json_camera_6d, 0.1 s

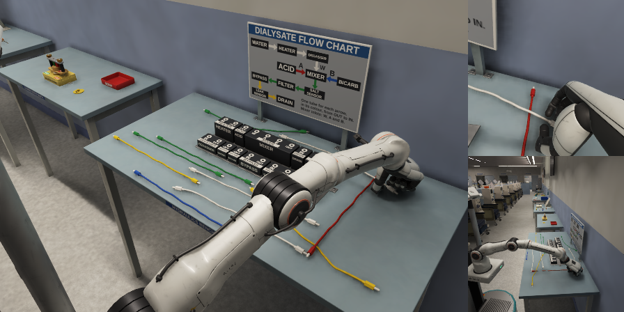R 504 107 1266, -6 70 71, 86 -32 39, 9, tips 25 45 155, 25 88 157, 9 61 106, -14 57 93, -30 56 84. Base. Camera 836, -5 -82 -57
{"arm": {"position": [0.504, 0.107, 1.266], "rotation": [-0.503, -0.640, 0.581, 0.862, -0.321, 0.393], "gripper": 0.009, "thumb": [0.025, 0.045, 0.155], "index": [0.025, 0.088, 0.157], "middle": [0.009, 0.061, 0.106], "ring": [-0.014, 0.057, 0.093], "little": [-0.030, 0.056, 0.084]}, "base": [0.000, 0.000, 0.000]}

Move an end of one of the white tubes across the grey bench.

{"arm": {"position": [0.504, 0.107, 1.266], "rotation": [-0.503, -0.640, 0.581, 0.862, -0.321, 0.392], "gripper": 0.009, "thumb": [0.024, 0.044, 0.155], "index": [0.025, 0.088, 0.157], "middle": [0.009, 0.061, 0.106], "ring": [-0.014, 0.057, 0.093], "little": [-0.030, 0.056, 0.085]}, "base": [0.000, 0.000, 0.000]}
